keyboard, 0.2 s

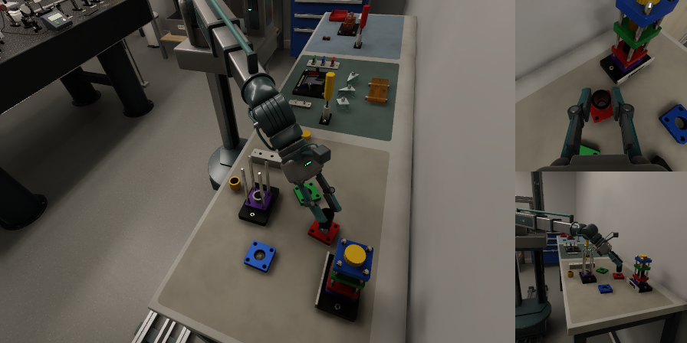R 106 486 311, 44 66 -62, -82 0 -58, 29. Camera 572, -6 75 66, 100 8 0

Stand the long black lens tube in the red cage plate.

> x29
